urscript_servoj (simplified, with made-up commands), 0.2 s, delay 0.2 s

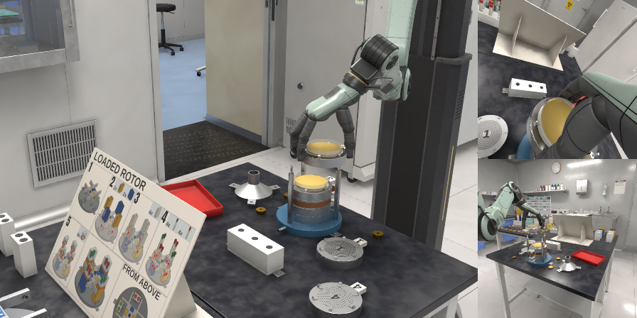R joints -20 14 108 -31 -99 52, 610 91 223, 4 4 -100, 73 -68 0, 100, tips 20 -1 149, 27 117 150, 5 118 150, -16 112 145. Torso joints 773. Base. Camera 1739 798 749, -70 -61 -38, -66 76 0
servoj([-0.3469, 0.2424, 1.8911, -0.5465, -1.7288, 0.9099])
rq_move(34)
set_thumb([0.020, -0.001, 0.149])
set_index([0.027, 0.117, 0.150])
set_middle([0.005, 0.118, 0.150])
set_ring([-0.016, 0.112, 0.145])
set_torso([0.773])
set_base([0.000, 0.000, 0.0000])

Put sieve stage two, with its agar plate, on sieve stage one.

servoj([-0.4430, 0.3571, 1.5832, -0.5705, -1.6079, 1.0868])
rq_move(67)
set_thumb([0.020, 0.024, 0.150])
set_index([0.026, 0.101, 0.152])
set_middle([0.005, 0.108, 0.150])
set_base([0.000, 0.000, -0.0002])
